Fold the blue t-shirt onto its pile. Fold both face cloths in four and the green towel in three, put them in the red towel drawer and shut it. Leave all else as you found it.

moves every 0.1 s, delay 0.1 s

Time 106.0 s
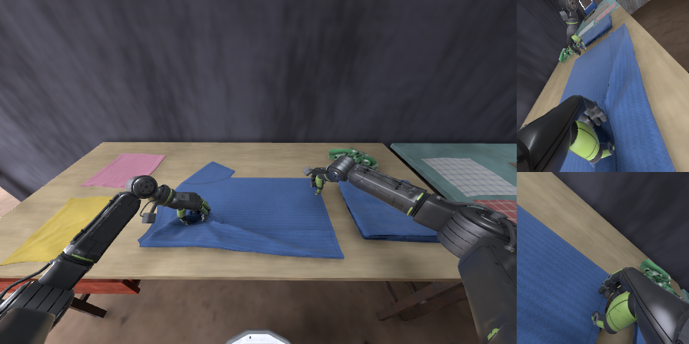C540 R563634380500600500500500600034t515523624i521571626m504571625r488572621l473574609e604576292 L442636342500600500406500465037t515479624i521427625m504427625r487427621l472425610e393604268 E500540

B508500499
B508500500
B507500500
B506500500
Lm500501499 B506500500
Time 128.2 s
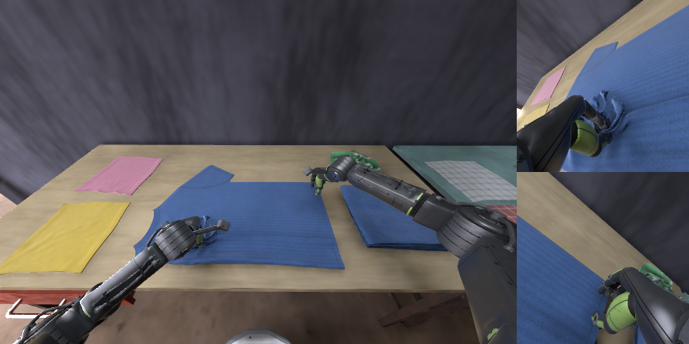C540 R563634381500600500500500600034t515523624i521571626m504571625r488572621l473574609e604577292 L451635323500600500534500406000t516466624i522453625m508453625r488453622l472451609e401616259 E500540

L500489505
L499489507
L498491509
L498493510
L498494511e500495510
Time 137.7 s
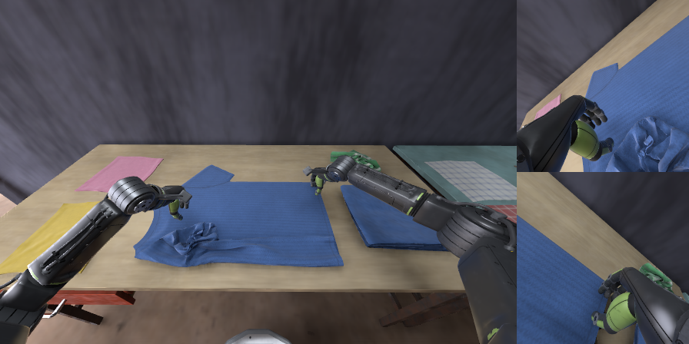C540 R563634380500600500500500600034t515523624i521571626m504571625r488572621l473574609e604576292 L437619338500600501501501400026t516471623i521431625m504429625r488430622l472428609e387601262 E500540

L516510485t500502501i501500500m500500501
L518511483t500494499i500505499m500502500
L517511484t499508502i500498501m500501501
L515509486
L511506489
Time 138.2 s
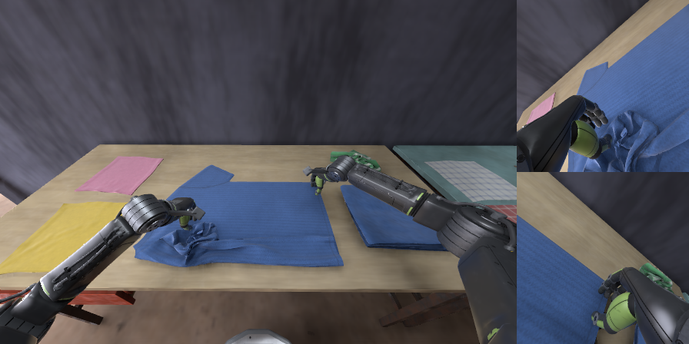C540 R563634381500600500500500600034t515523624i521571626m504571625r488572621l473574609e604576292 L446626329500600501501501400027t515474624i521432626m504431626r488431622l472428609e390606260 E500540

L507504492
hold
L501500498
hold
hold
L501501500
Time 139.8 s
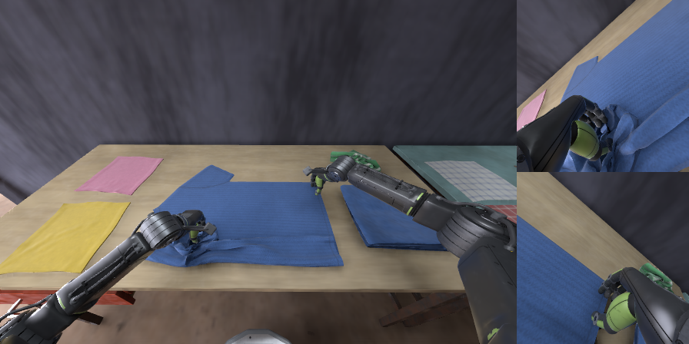C540 R563634381500600500500500600034t515523624i521571626m504571625r488572621l473574609e604576292 L449637328500600500500500400029t515475624i521432626m504431626r488431622l472428609e392610257 E500540

L500501499500500501500
hold
hold
Lt500495500i500506500m500506500r500505500l500505500
hold
Lt500495500i500507500m500506500r500505500l500505500
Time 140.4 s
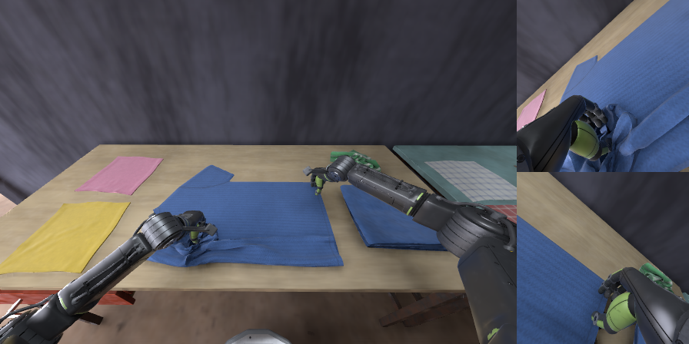C540 R563634381500600500500500600034t515523624i521571626m504571625r488572621l473574609e604576292 L449637328499600499500499400022t515472625i521435626m504435626r488434622l472432609e392610257 E500540

Lt500495500i500507500m500506500r500505500l500506500
Lt500495500i500507500m500506500r500505500l500506500
Lt500495500i500507500m500506500r500505500l501506500
Lt500494499i500508499m500506499r500505500l501506500
Lt500494499i500508499m500506499r500505500l500506500
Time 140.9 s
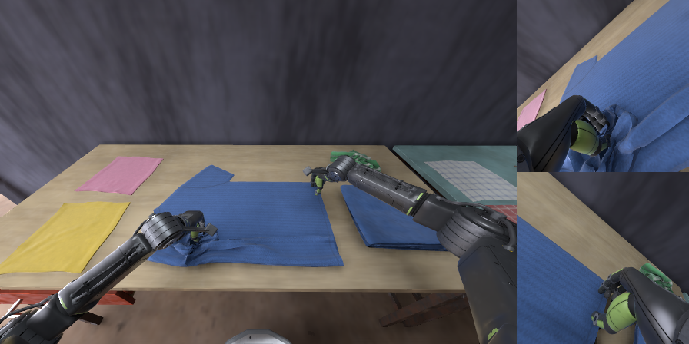C540 R563634381500600500500500600034t515523624i521571626m504571625r488572621l473574609e604576292 L449637328499600499500499400009t515467625i521444626m504443626r488441622l472440609e392610257 E500540

Lt500494500i500507499m500506500r500505500l500506500
Lt500494500i500506498m500505500r500505500l500506500
Lt500497499m500506499r500505500l500506500
Lt501489497i499506498m500504498r500507500
Lt503475491i498512495m501507496
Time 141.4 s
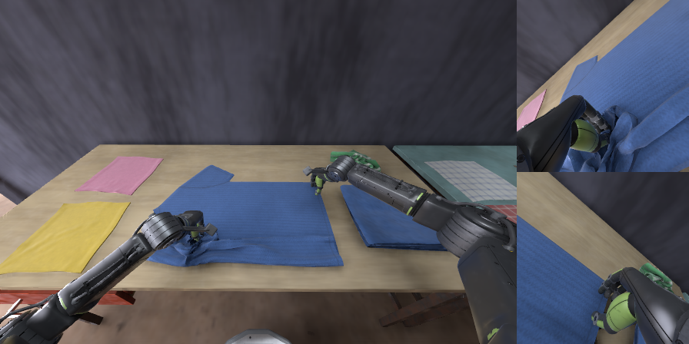C540 R563634381500600500500500600034t515523624i521571626m504571625r488572621l473574609e604576292 L449637328499600499500499400002t514467626i521451625m504449626r488449622l472449610e392610257 E500540

Lt505463484i498517492m501509495
Lt505461481i498521490m501511494
hold
hold
L499496500
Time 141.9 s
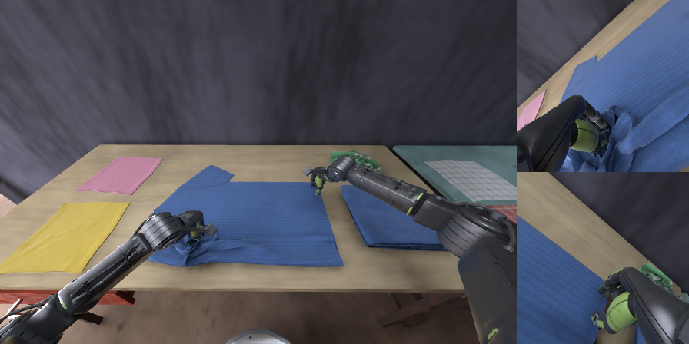C540 R563634381500600500500500600034t515523624i521571626m504571625r488572621l473574609e604576292 L449637328499600499500499400000t514464625i521450626m502450625r488453622l472451609e392610257 E500540

L499493501m503509495
L499489501
L499486502501500499500
L497483503
L496481504
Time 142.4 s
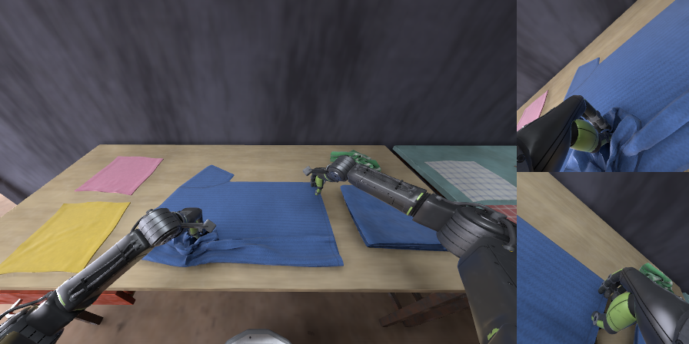C540 R563634381500600500500500600034t515523624i521571626m504571625r488572621l473574609e604576292 L448632329500600500501500400000t514464625i521450626m505449626r488453622l472451609e392609259 E500540

L496481505
L495482507
L495482508
L495482507
L495484506
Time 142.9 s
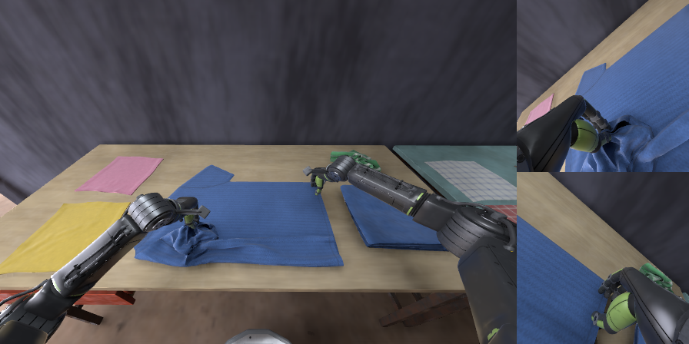C540 R563634381500600500500500600034t515523624i521571626m504571625r488572621l473574609e604576292 L446622334500600500501500400000t514464625i521450626m505449626r488453622l472451609e392605264 E500540

L495487505
L497490504
L498492503
L499495501
hold
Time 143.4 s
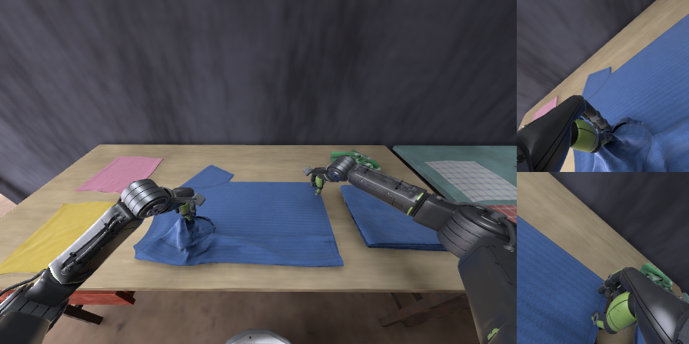C540 R563634380500600500500500600034t515523624i521571626m504571625r488572621l473574609e604576292 L444617336500600500501500400000t514464625i521450626m505449626r488453622l472451609e392604267 E500540

hold
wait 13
L499501501
L498502504
L498503507
L498504510
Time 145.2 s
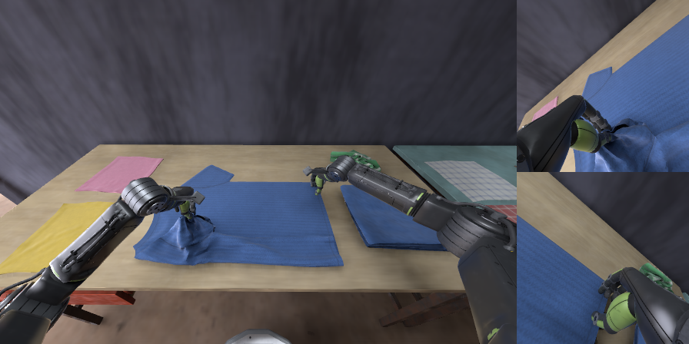C540 R563634381500600500500500600034t515523624i521571626m504571625r488572621l473574609e604576292 L443618338500600500501500400000t514464625i521450626m505449626r488453622l472451609e392604267 E500540

L497506512
L496508514
L496509513
L497511512
L497513510
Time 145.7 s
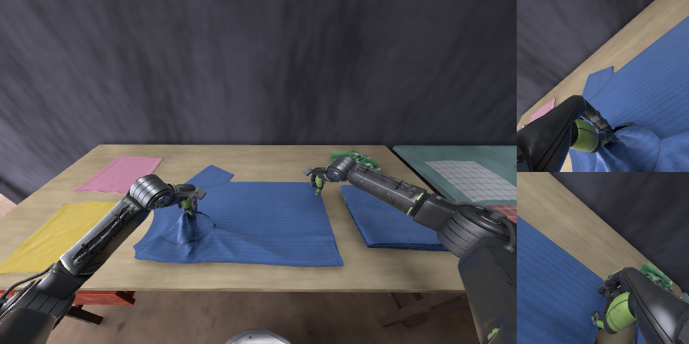C540 R563634380500600500500500600034t515523624i521571626m504571625r488572621l473574609e604576292 L441623345500600500501500400000t514464625i521450626m505449626r488453622l472451609e394605269 E500540

L497514509m500511494
L498514508
L498514507
L499513505
L499512504
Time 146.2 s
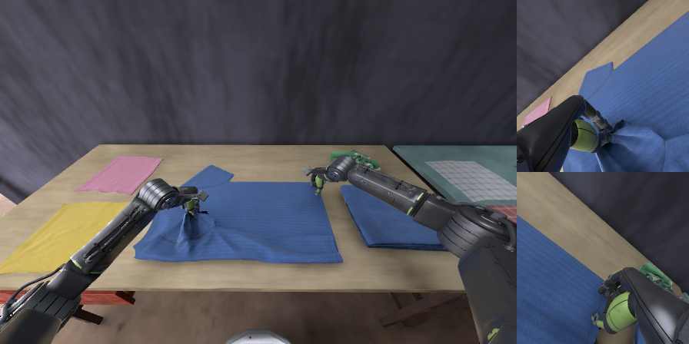C540 R563634380500600500500500600034t515523624i521571626m504571625r488572621l473574609e604576292 L440632350500600500501500400000t514464625i522450626m507449626r488453622l472451609e395607268 E500540

L499509502
L499506501
hold
L500500500
hold
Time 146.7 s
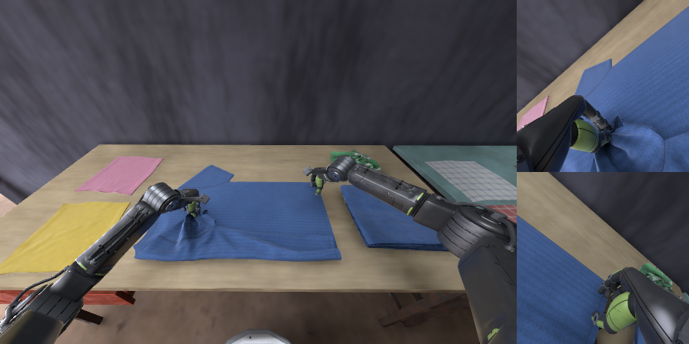C540 R563634380500600500500500600034t515523624i521571626m504571625r488572621l473574609e604576292 L440635351500600500501500400000t514464625i522450626m507449626r488453622l472451609e396608267 E500540

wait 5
L500498497500501500500
L500498496
L500499494
L500499492
L499499492
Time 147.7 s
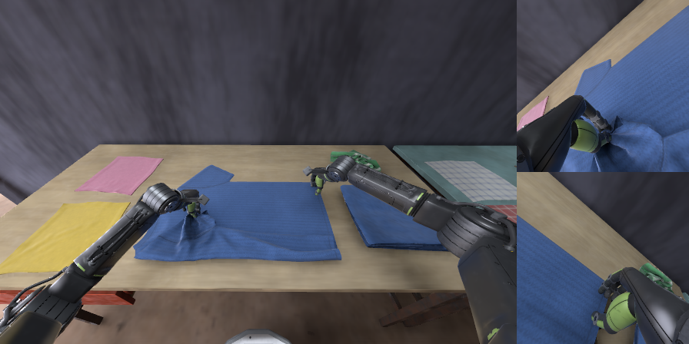C540 R563634380500600500500500600034t515523624i521571626m504571625r488572621l473574609e604576292 L440635350500600500500500400000t514464625i522450626m507449626r488453622l472451609e395608266 E500540

L500498492
L500498493
L500499495
hold
hold
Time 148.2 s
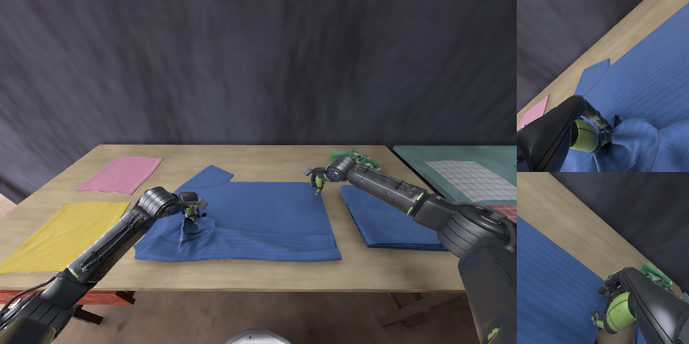C540 R563634380500600500500500600034t515523624i521571626m504571625r488572621l473574609e604576292 L440634347500600500500500400000t514464625i522450626m507449626r488453622l472451609e394608264 E500540

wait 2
Lt505467485i498517492m498509495r500498500l500498500
Lt502484494i499503498m498499498r500493500l499493501
Lt501504499i500488501m498488500r499482501l499482501
Lt501513499i500483500m499483500r500482500l500480500
Lt501516500i500483500m499483500l501487499
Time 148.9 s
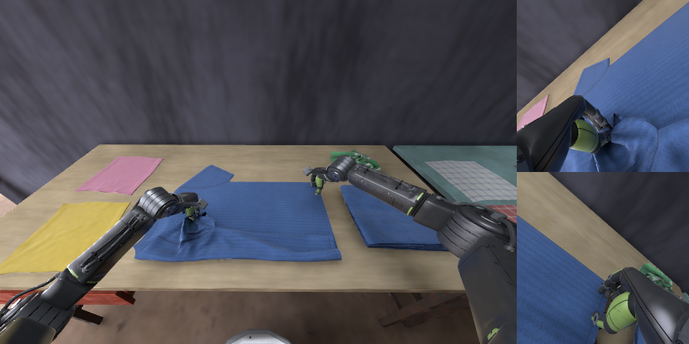C540 R563634380500600500500500600034t515523624i521571626m504571625r488572621l473574609e604576292 L440634347500600500500500400006t514464624i521443626m505441625r487441622l471438611e394608264 E500540

Lt500511501i500489499m499491500r500492499l502494499
Lt500503500i500496499m500498499r500495500l501497499
Lm500501500
Lt500499500
hold
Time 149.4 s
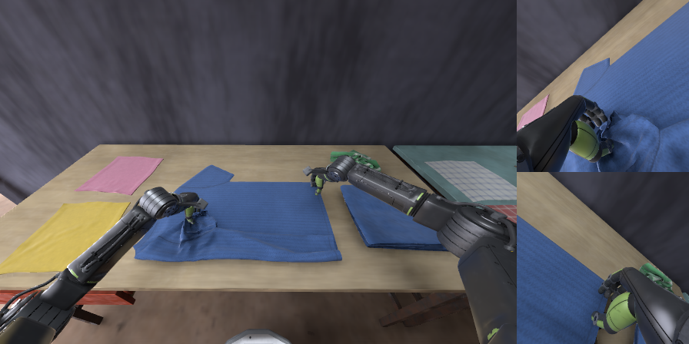C540 R563634380500600500500500600034t515523624i521571626m504571625r488572621l473574609e604576292 L440634347500600500500500400032t515477624i521430625m504430625r487430622l473428609e394608264 E500540

hold
L500494499
L499488500
L498483502
L497481505
L495481510500499501500
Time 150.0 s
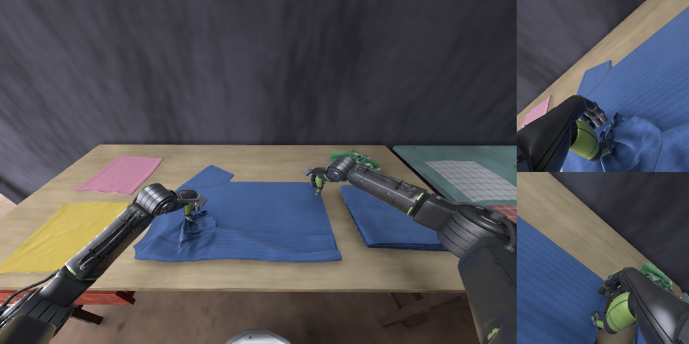C540 R563634380500600500500500600034t515523624i521571626m504571625r488572621l473574609e604576292 L440629347500600500500500400031t515476624i521430625m504430625r487430622l473428609e394606267 E500540

L493482516
L490486521500500500500
L488489525
L489491524
L490493520
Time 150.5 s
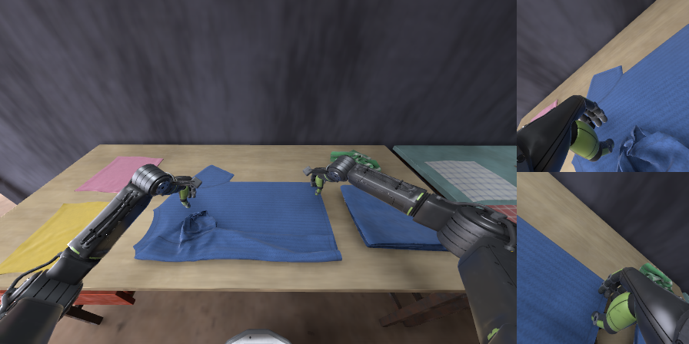C540 R563634380500600500500500600034t515523624i521571626m504571625r488572621l473574609e604576292 L434622358500600500501500400031t515476624i521430625m504430625r487430622l473428609e396601275 E500540

L493495514
L495496510
L497497505
L499498501
hold
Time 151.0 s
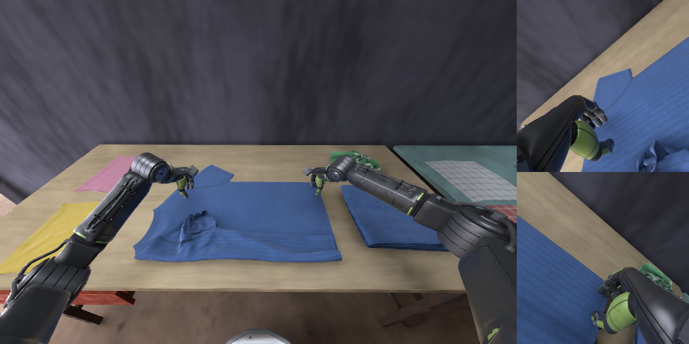C540 R563634380500600500500500600034t515523624i521571626m504571625r488572621l473574609e604576292 L431620365500600500501500400031t515476624i521430625m504430625r487430622l473428609e397600278 E500540

hold
L500499498
R497499499 L498499497 B501500498
R493499499500499500500 L494499494500499500500 B502500495
R490499499500498500500 L490499491500498500500 B504500492
R487499499500497500500 L487499488500497500500e488497489 B505499489
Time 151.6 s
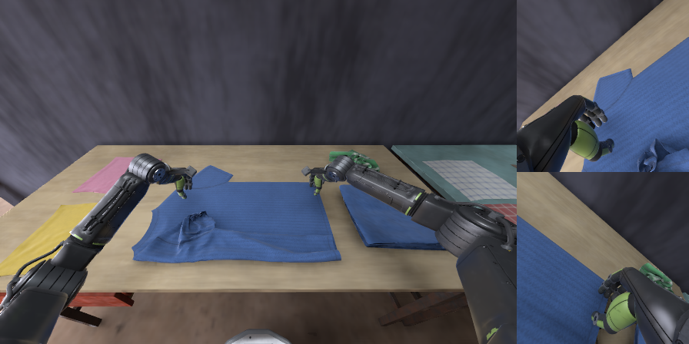C540 R560634380500600500498500600034t515523624i521571626m504571625r488572621l473574609e603577293 L429620363500600500502500400031t515476624i521430625m504430625r487430622l473428609e395600276 E500540

R483499499500497500500 L485499486500497500500 B506499485
R481499499500497500500 L484500483500497500500 B507499483
R478498498500496500500 L482499481500496500500 B509500481
R476498498500496500500 L479499479500496500500 B509499480
R475499498500496500500 L479499478500496500500 B509499478
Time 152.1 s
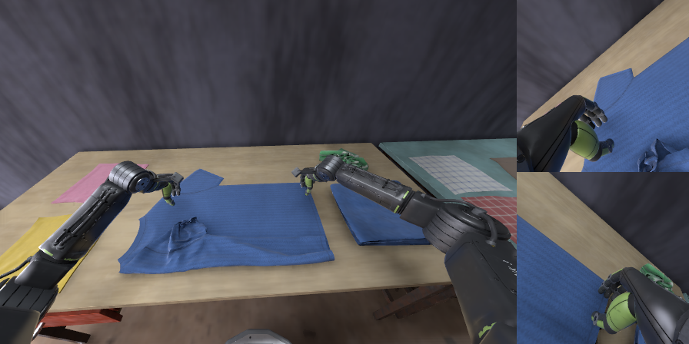C540 R548634380500600499491501600034t515523624i521571626m504571625r488572621l473574609e598578296 L418620352500600501510501400031t515476624i521430625m504430625r487430622l473428609e386598264 E500540

R476499496500495500500 L480498477500495500500 B509499478
R477499495500495500500 L481498477500495500500 B509499479
R478499496501496500500e490499506 L481499478499496500500 B509499480
R479499496501496500500 L483499479499496500500 B509499481
R481499497500497501500 L485499481500496500500 B508500482
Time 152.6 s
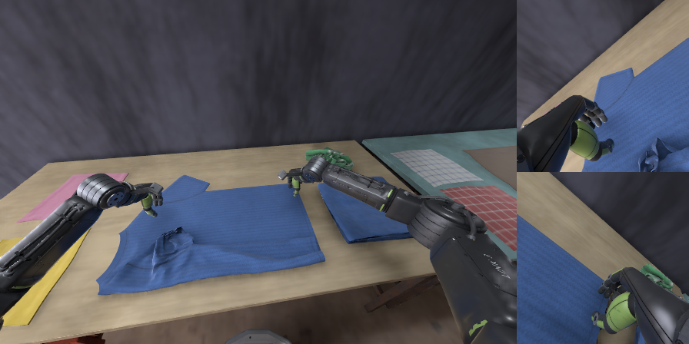C540 R536634379500600500483500599034t515523624i521571626m504571625r488572621l473574609e593578299 L409620342500600500517500402031t515476624i521430625m504430625r487430622l473428609e378593252 E500540

R484499496500497501500 L488499484500497500500 B506500485
R488498496500498500500 L490498486500498500500 B505499488
R491498496500498500500 L493498489 B504499491
R495499498 L497498493500499500500 B502500494
hold
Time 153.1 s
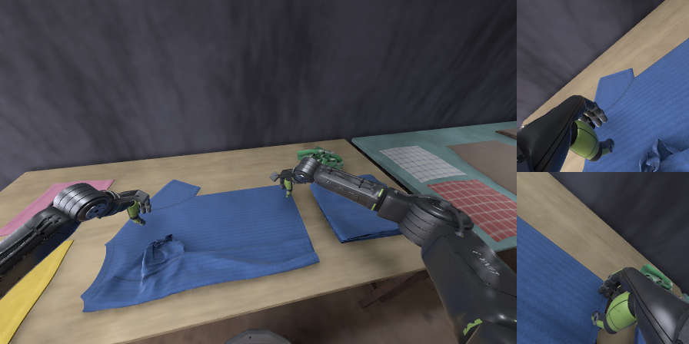C540 R530634378500600500479500598034t515523624i521571626m504571625r488572621l473574609e590579301 L404620335500600500521500402031t515476624i521430625m504430625r487430622l473428609e374588245 E500540

L500499498
hold
R501499499
hold
hold
R501499500 L500499505
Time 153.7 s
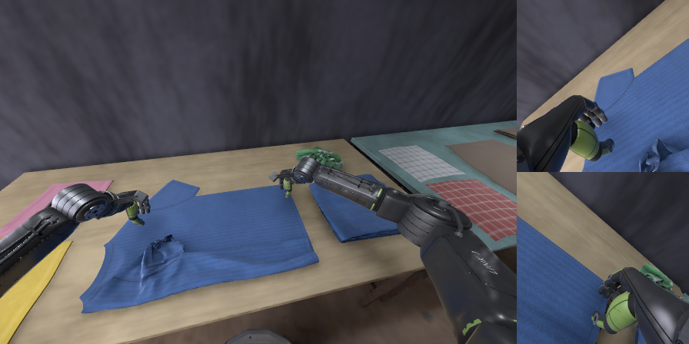C540 R530634378500600500479500598034t515523624i521571626m504571625r488572621l473574609e590579301 L404620336500600500521500402031t515476624i521430625m504430625r487430622l473428609e374588245 E500540

R501498501 L499500512
R500497502 L499500519
R500497503 L498500525
R501497504 L498501531
R500496504 L498501536
